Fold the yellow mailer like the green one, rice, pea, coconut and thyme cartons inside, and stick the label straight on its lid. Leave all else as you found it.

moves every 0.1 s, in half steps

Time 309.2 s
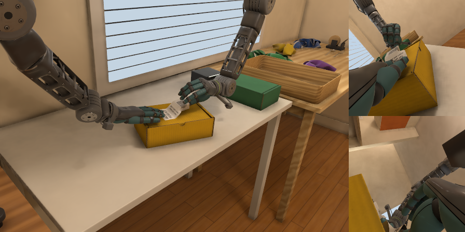C527 R516603478418539458497424435025t515525625i521566626m504566625r488566622e584525549 L479626460525594524429535439029t555396574i527357598m504346601r482356597e426518386

Rt499502500 Lr500507507
Rt499502500 Lr500507507
Lm500512512r500506507
Li500503504
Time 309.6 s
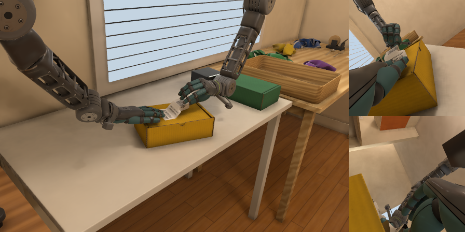C527 R516603478418539458497424435023t515527625i521566626m504566625r488566622e584525549 L479626460525594524429535439029t555396574i527357597m504346601r482356597e426518386

hold
Li499503503r500505506
R508498502
R538496514
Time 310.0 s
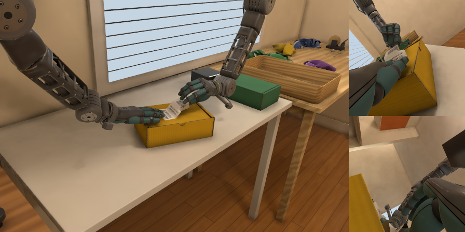C527 R516603478418539458497424435023t515528625i521566626m504566625r487567622e584525549 L479626460525594524428535439029t555396574i527357597m504346601r482355597e426518386

R572490528 Li500503503
R588476536 Lm500513513
R593460534 L497516495490500508500r500505506
R583452532e541442536
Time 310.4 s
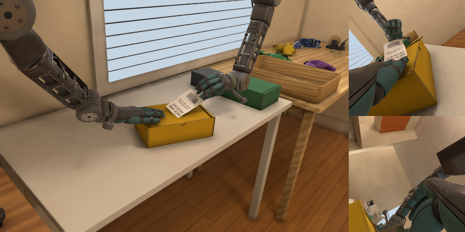C527 R533598485418540458497424435023t514527625i521566626m504566625r487567622e593517554 L479626460525594523428534439029t555396574i527357597m505346601r482354597e425518387

R574454528t501500500 Li500503504r500506506
R545472520 Lm499514513r500508508
R517490506 Li500503503r500508507
R500498500 Lr500506506
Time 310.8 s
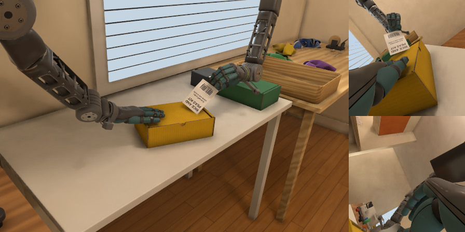C527 R543592489418539458497424435023t515528625i521566626m504566625r487567622e597509558 L479626460525594524428535440029t555396574i527357598m504347602r482355598e425518387

R500500500 Li500502502
hold
hold
Li500502502m500513513
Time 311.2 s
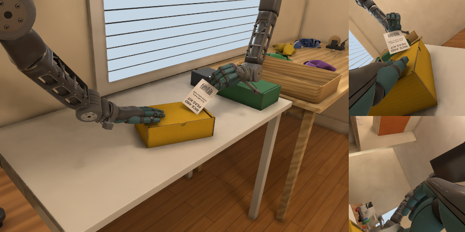C527 R543592489418539458497424435023t515528625i521566626m504566625r487567622e597509558 L479626460525594523428534440029t555396574i527357597m504346601r482355597e425518387

hold
hold
R493496494496504499500 L493508492m499514514
R482494490490510500500 L491498492
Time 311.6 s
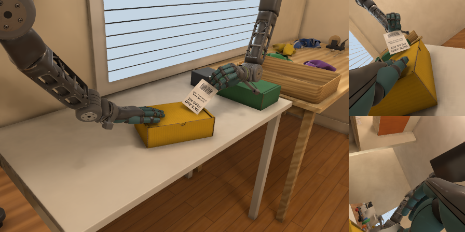C527 R542592489418539459496424436023t515528625i521566626m504566625r487567622e597510558 L479626460525594523428534439029t555396574i527358598m504347602r482356598e425517387

R471498481485516503500 L490492492
R466506478483518502500 L488488491i500499499
R464512478481518502500 L486484491i500498498m500512511r500502502
R463512480481520502500 L485482493m500511509r500499499
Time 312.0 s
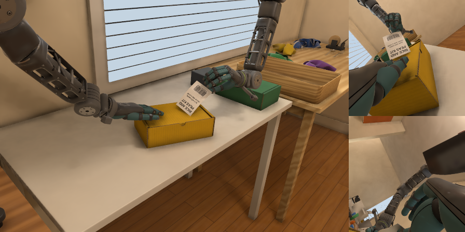C527 R535592485413533464490416446023t515528625i521566626m504566625r487567622e596516552 L477622459523595521427531439025t555396574i527358598m504353610r482360603e422514386

R463510480481520502500 L483486492i500499499r500496496
R464510478481520502500t500500499 L479490491m500504503r500495495
R463512480481518502500 L477492491m500501501
R466512478481518502500 L473492490m500499499
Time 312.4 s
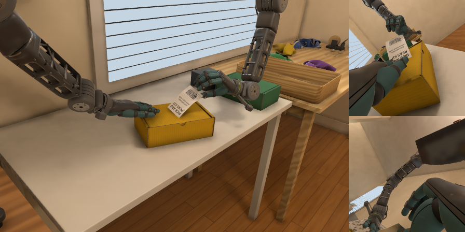C527 R527594481408527473485409461023t515528624i521566626m504566625r487567622e593524542 L473620458522596520427529438022t555396574i527357597m504360615r482355598e419510385

R465512480481520502500 L475492491m500492493
R465512480483520502500 L475492491m500490491
R473512484485514501500 L475492491m500491491
R480514489490510500500 L477494491m500494493
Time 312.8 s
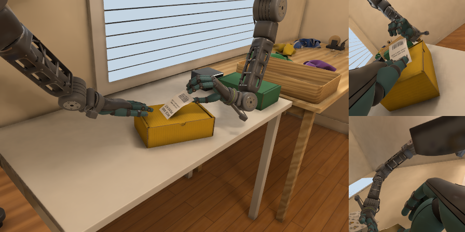C527 R520596477404523481482405474023t515528624i521566626m504566625r487567622e589531532 L468618455522596519427529438027t555396574i527357597m504350606r482355598e418508383

R491510496t500500501 L484496497500498500500
hold
hold
hold
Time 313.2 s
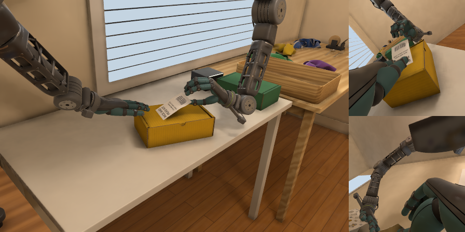C527 R519598477404523483481405477023t515527625i521566626m504566625r487567622e588532530 L466618455522596519428529437029t555396574i527357597m504347602r482355598e417507382

hold
R497496495500504500500
R496494491500506500500
R494498489500506500500
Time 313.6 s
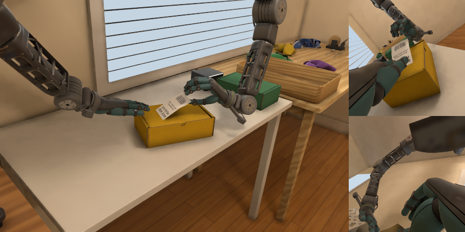C527 R519597476404523485481405477023t515528625i521566626m504566625r487567622e589532529 L466618455522596519428529437029t555396574i527357597m504347602r482355598e417507382

R495506493500504502500
hold
hold
Rt500500499
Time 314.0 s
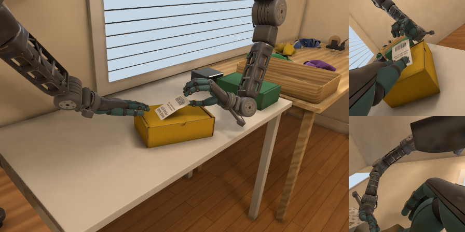C527 R518598475403522487481404478023t515528625i521566626m504566625r487567622e588533527 L466618455522596519428529437029t555396574i527357597m504347602r482355598e417507382

hold
hold
hold
L532512511
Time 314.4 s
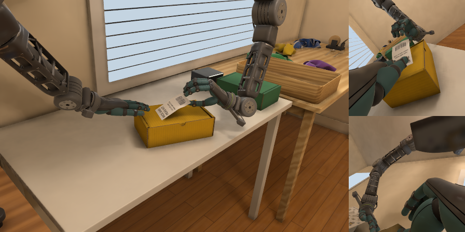C527 R518598475403522487481404478023t515528624i521566626m504566625r487567622e588533527 L466618455522596519428529437029t555396574i527357597m504347602r482355598e417507382

L562522524
L568526525
L547524518
Rt500499501 L523526509
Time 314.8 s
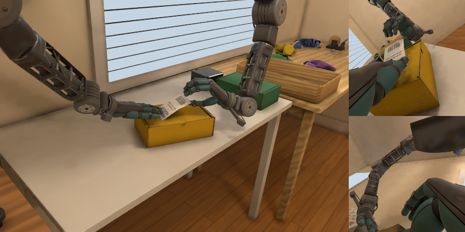C527 R518598475403522487481404478023t515528624i521566626m504566625r487567622e588533527 L478622459522596519428529437029t555396574i527357597m504347602r482355598e421514387

L508526502
L500526500
Rt500501500 L497528497
Lm500502503r500502502
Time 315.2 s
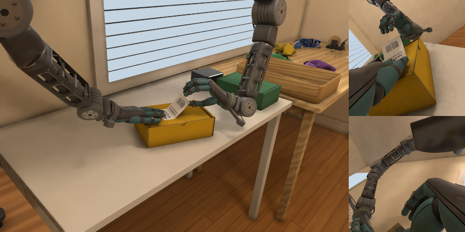C527 R518598475403522487481404478025t515526625i521566626m504566625r487567622e588533527 L479627460523595521428532438033t555396574i527354594m505342596r483352593e425517387

Rt500502500 L498516498m499505507r500504505
R500500500 Lm499507509r500505506
Li500504505m499505507r499505506
L502512498i499505506m499506508r499506507
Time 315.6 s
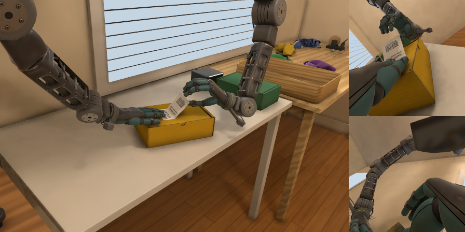C527 R518598475403522487481404478023t515527625i521566626m504566625r487567622e588533527 L479627460524594522428533438033t555396574i527353593m505342596r483351593e426518387

R504504501t500501499 L514512503m499507509r499506507
R505508503 L528510510i500506507m499508510
R507510504t501500499 L540510515r500506507
R507508504 L544510516i500506507m500508509r501506507
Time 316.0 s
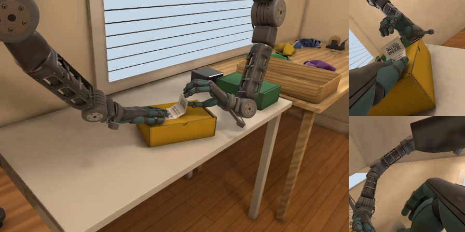C527 R519599475403522487481404478022t515529624i521566626m504566625r487567622e587533526 L483627462525594523429534438032t555396574i526355595m503343598r481353594e427520388

R506510501 L540510513i500506507m501508509r501506508
R508508502 L540512513r502506508
R515506507t500499501 L535514508m501509509r502507508
R523502509 L524514503m501510510r502506506
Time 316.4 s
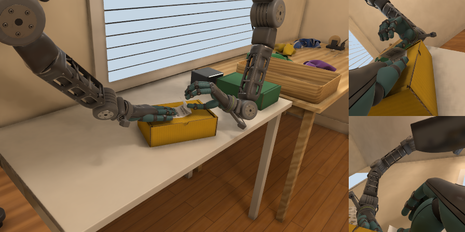C527 R520601476403522487481404478023t516528624i521566626m504566625r487567622e586534525 L490626465525594524429534438030t555396574i526357597m504345600r481354597e429522390

R527502510e506496510 L516514499i501505505r503506506
R525502509e506496510 L515516499
R517500508t499500500e503498505 Lm501509509r503506506
R509500504t498499500 Lm501510510r503506506
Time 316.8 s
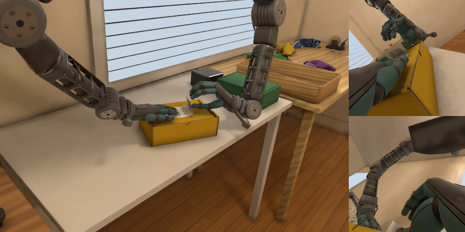C527 R524601477403522487481404478023t517528625i521566626m504566625r487567622e587533526 L491626466525594524430535438028t555396574i527358598m504347601r481356598e429522390

Lr504506506
Rt497499500 Lm502510510
Rt499500500
Li500503504
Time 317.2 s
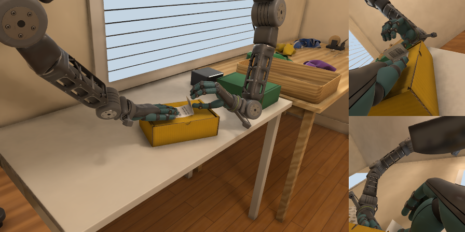C527 R524601478403522487481404478024t514527624i521566626m504566625r487567622e587533526 L491626466525594524430535438028t555396574i527358598m504347602r482356598e429522390

R504500499 Li500503503
R506500499 Li500502503
Li500502502
Li500502502m501510511r504506506
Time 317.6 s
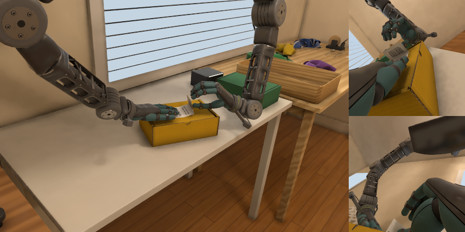C527 R525601477403522487481404478023t514527624i521566626m504566625r487567622e587533526 L491626466525594524430535438029t555396574i527357598m504347602r482356598e429522390

Li500502502
Lm501510510
R509498504 Li500501502m501510510
R519496508 Lr504506507
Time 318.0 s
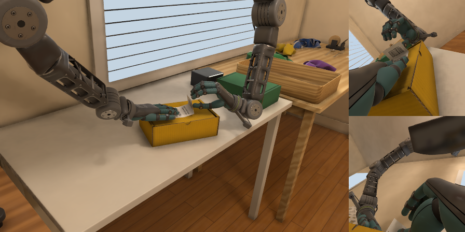C527 R525601478403522487481404478023t514527624i521566626m504566625r487567622e588533526 L491626466525594524430535438029t555396574i527357598m504347602r482356598e429522390

R527494510 Li499501501
R529494508 Lr504506506
R523494507 Lr504505506
R513496505
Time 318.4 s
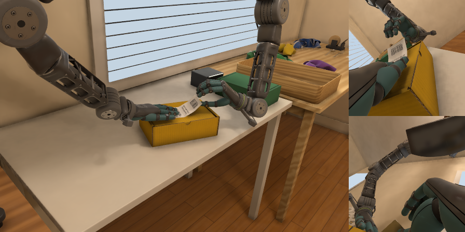C527 R530600480403522487481404478023t514527624i521566626m504566625r487567622e590532528 L491626466525594524430535438029t555396574i527358599m504347602r482356598e429522390

hold
L509518496490504510500i500500499r504504505
Lr503505505
Li500500499r503505505
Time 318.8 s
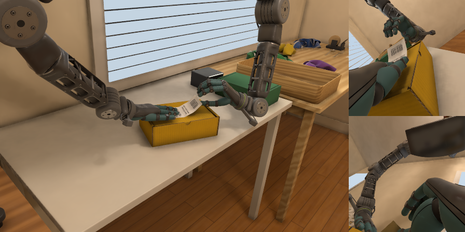C527 R530600480403522487481404478023t514527624i521566626m504566625r487567622e591531528 L491626466525594524429535438029t555396574i526357598m504347602r484355598e429522390

Li500500498
L506508493i500500498r502504504
L500492492i500499497m502510510r502505505
L494478490490502508500i501498496
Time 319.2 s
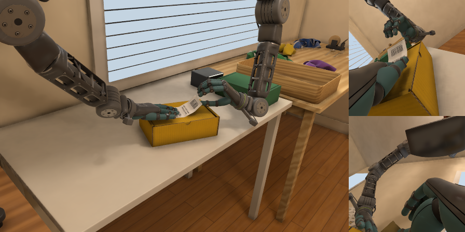C527 R530600480403522487481404478023t514527624i521566626m504566625r487567622e591532528 L491624465524594523429533438027t555396574i526358599m503349604r484357600e427521390

L488468489i501497495m503508507r500503503
L468470485i501497496m502506505r498498498
L445478480m500497497r497496495
R500502500 L426488474m499492493
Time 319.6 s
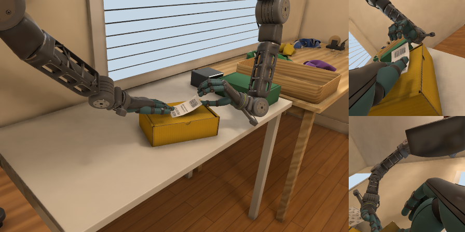C527 R531599480403522487481404478023t514527624i521566626m504566625r487567622e591531528 L485619462522596520428529438024t555396574i527358599m506356611r483358600e420514389

L418492470m498491492r499497497
L437494478500502500500m499495494
L470498489
hold
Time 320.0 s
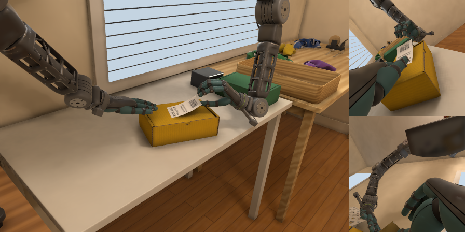C527 R530600480403522487481404478023t514527624i521566626m504566625r487567622e591532528 L472617458522596520427529438028t555396574i527358599m505348603r482355597e417508385

Lm500499499
hold
R494494501
R488486499500496500500
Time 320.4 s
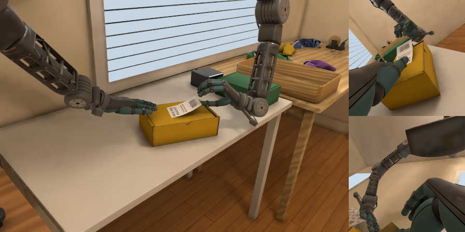C527 R530599480403522487481404478023t514527624i521566626m504566625r487567622e591531528 L472618458522596519427529438029t555396574i527358599m505347602r482355597e417508385

R479486502500490500500
R471492502500486500500
R471504500500488500500
R484514499500492500500
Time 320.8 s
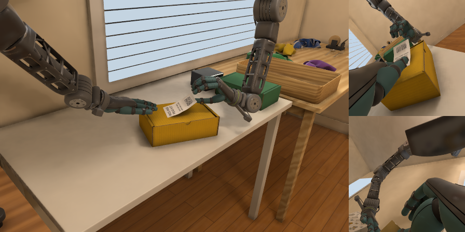C527 R525598480405522479483404476023t514527624i521566626m504566625r487567622e589531532 L472618458522596519427529438029t555396574i527358599m505347602r482355597e417508385

R496514499
R500508500 L500500500
hold
hold
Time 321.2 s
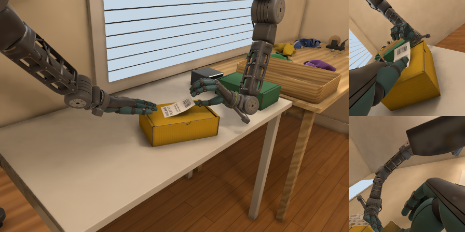C527 R524600479405522478483404476023t514527624i521566626m504566625r487567622e588532531 L472618458522596519427529438029t555396574i527358599m505347602r482355597e417508385

hold
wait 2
R498502502
hold
hold
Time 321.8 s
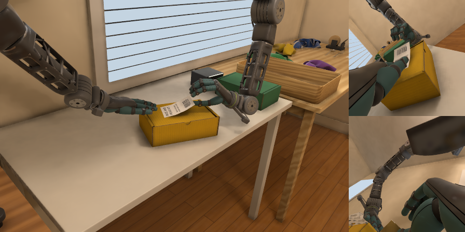C527 R524600480405522478483404476023t514527624i521566626m504566625r487567622e587532531 L472618458522596519427529438029t555396574i527358599m505347602r482355597e417508385

hold
R499500514500486500500
R498500528500476500500
R496500526502480500500
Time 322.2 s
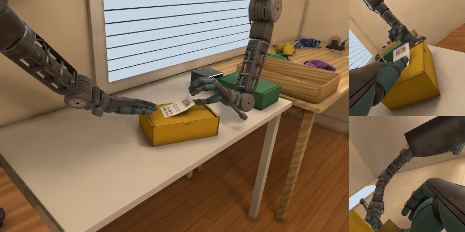C527 R524600483408522468486404474023t514527624i521566626m504566625r487567622e586531535 L472618458522596520427529438029t555396574i527358599m505347602r482355597e417508385

hold
R501500496
hold
hold
